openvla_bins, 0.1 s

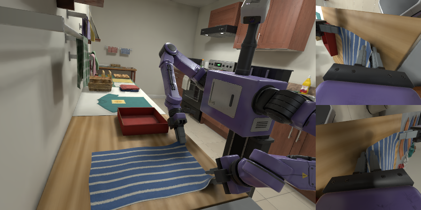R 109 166 744, 15 90 -42, 31 -44 -84, 14. L 180 238 542, -30 44 84, 15 90 -42, 17. Base. Camera 393, 11 -95 -30

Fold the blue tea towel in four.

127 126 130 128 128 128 49 130 129 123 128 128 128 55 128 128 128
